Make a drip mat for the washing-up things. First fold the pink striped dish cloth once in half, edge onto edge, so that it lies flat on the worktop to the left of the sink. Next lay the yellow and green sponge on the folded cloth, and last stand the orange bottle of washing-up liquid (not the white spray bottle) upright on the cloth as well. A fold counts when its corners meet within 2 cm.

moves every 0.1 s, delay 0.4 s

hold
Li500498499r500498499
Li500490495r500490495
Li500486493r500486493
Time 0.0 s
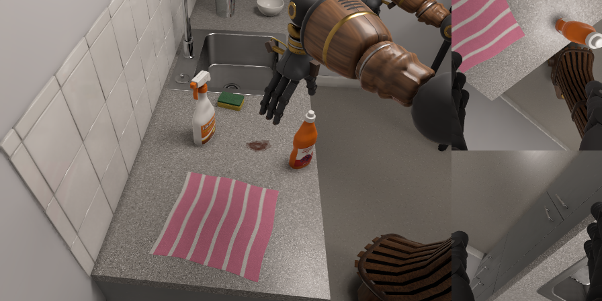C546 R643669588500600500422500438126t500425645i523574647m500574647r477574647e693638524 L539634420500600500578500562126t500576645i523426647m500426647r477426647e574575342

Li500480489r500480489
Li500484491r500484491
Li500487491r500487491
Li500491492r500491492
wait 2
L499500500
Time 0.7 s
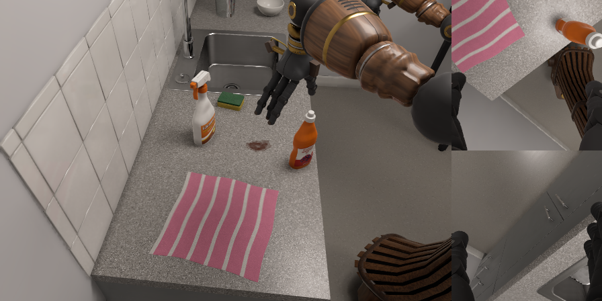C546 R643669588500600500422500438126t500425645i523574647m500574647r477574647e693638524 L539634420500600500578500562126t500576645i523409638m500426647r477409638e574575342

L495502500502500500500i500499500r500499500
L488505501504501500500
R500499499 L480509501506502500500
L473513500507502501500
L469518500508502501500e498535499
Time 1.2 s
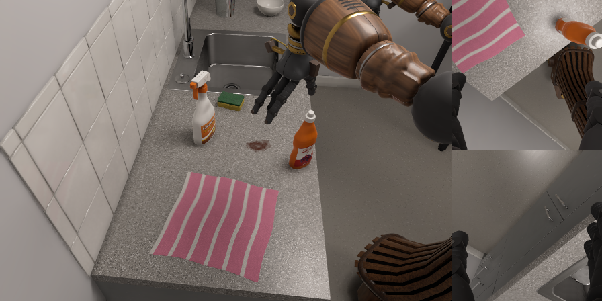C546 R643669588500600500422500438126t500425645i523574647m500574647r477574647e693638524 L539634420500600500578500562126t500576645i523398629m500426647r477398629e574574342

Re500500500 L467522499509501501500e498540502
L469526498508501501500e499541503
L472528497507502501500e500538504
L476527497506502501500
L482527497504501501500
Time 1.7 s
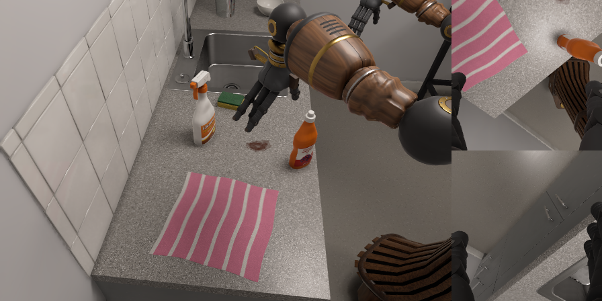C546 R643669588500600500422500438126t500425645i523574647m500574647r477574647e693638524 L528639420500600510580494560126t500576645i523397629m500426647r477397629e573588341

L488520498503501501500
L494513499
L498505500
L500500500
hold
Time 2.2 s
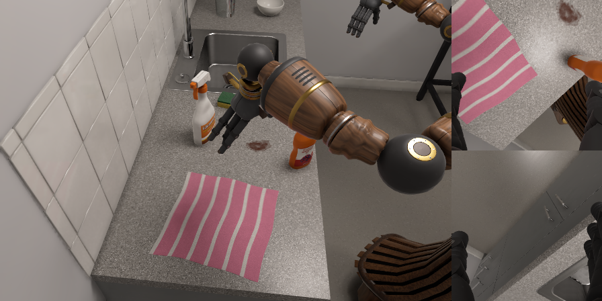C546 R643669588500600500422500438126t500425645i523574647m500574647r477574647e693639524 L512655419500597524582486556126t500576645i523397629m500426647r477397629e573607344

hold
L500500500
Lt500498500m500502500
L498502500499503501500t500490500m500510500
L495506502497507502500t500488500m500512500
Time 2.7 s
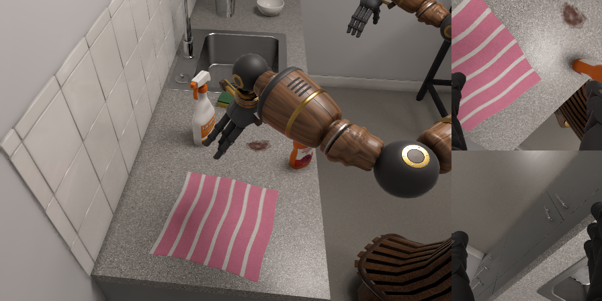C546 R643669588500600500422500438126t500425645i523574647m500574647r477574647e693638524 L510658419499597526582486555126t500576645i523397629m500426647r477397629e573611345

L492510503494511502500t500489500m500511500
L490513505493513503500t500492499m500511499
L490514506492514504500t500493500m500511500
L490514505492515504500t500494500m500511500
L490513505492515503500t500493500m500512500
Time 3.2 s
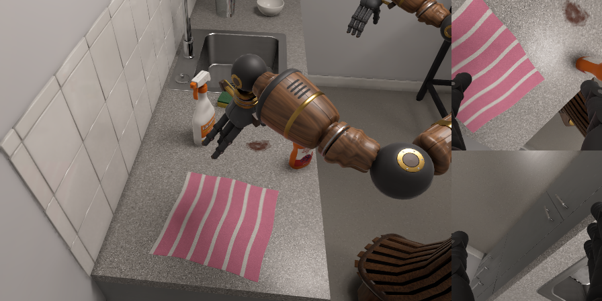C546 R643669587500600500422500438126t500425645i523574647m500574647r477574647e693638524 L509660419499597524585488551115t500568646i523397629m500435647r477397629e573616349

L491513504492514503500t500493499m500512500
L491514504492514504500t500492499m500512500
L490513505492515504500t500492499m500512500
L490513505492515504500t500492500m500512500
L490514505492514504500t500491500m500512500
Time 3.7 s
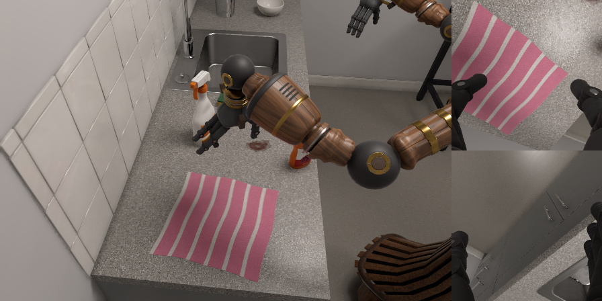C546 R643669588500600500422500438126t500425645i523574647m500574647r477574647e693639524 L503668421499599510596499527089t500558646i523397629m500451647r477398629e572632367

L491514505492514504500t500490500m500512500
L491513504493515504500t500491500m500505500
L490513504493515503500t500489500m500505500
L490513505492514504500t500488500
L490514505492514504500t500488500
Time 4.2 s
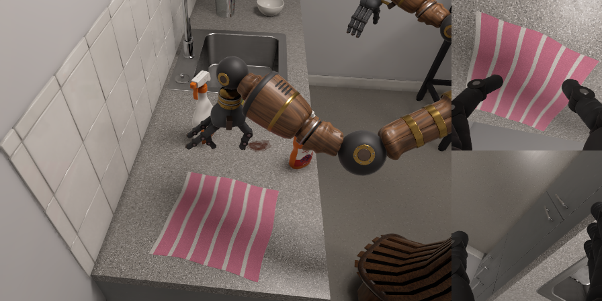C546 R643669588500600500422500438126t500425645i523574647m500574647r477574647e693639524 L498676424493600496600507499061t500547645i523398629m500468647r477398629e572638381

L490514504493515504500t500498500m500502500
L491513504493515504500t500494499i500501501m500512497r500501501
L491514504492514503500t500495500i500500499m500499500r500500499
L490514504492514503500t500494499i500501500m500506498r500501500
L491514505493515504500t500497500i500499499m500494501r500499499
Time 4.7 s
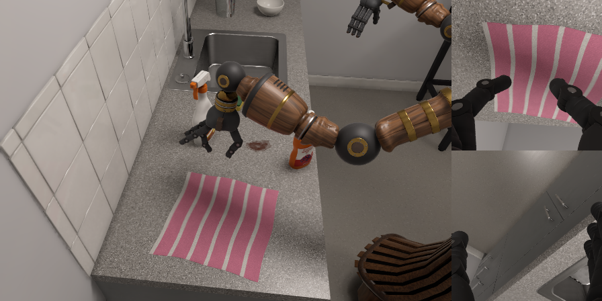C546 R643669588500600500422500438126t500425645i523574647m500574647r477574647e693639524 L492683426484598485595511470039t500533645i523398629m500476647r477398629e574641391

L491513505493515504500t500498500i500496496r500496496
L491514504492514504500i500496496r500496496
L490513504492514504500i500496496r500496496
L491514504493515503500
L491514504493515503500
